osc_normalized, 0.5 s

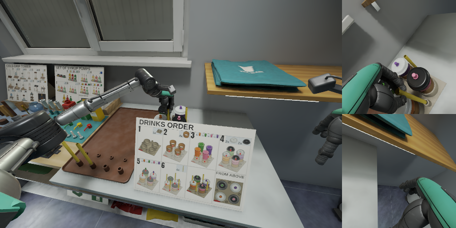R 426 -284 295, 0 0 -100, 89 -46 0, 96, tips 15 -12 123, 21 106 124, 4 106 125, -13 107 122, -28 104 102. L 603 183 202, 0 0 -100, -95 31 0, 5, tips 15 -35 125, 24 -55 126, 6 -55 124, -10 -40 65, -21 -40 58. Base. Camera 124 24 553, 77 23 -59, 27 -96 -2

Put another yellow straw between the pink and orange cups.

[0.000, 0.000, 0.000, 0.000, 0.000, 0.000, -1.00, 0.000, 0.000, 0.000, 0.000, 0.000, 0.000, 0.000, 0.000, 0.000, 0.000, 0.000, 0.000, 0.000, 0.000, 0.000, 0.002, 0.001, -0.030, 0.000, 0.000, 0.000, 1.00, 0.000, 0.000, 0.000, 0.000, 0.000, 0.000, 0.000, 0.000, 0.000, 0.000, 0.000, 0.000, 0.000, 0.000, 0.000, 0.000, 0.000, 0.000]
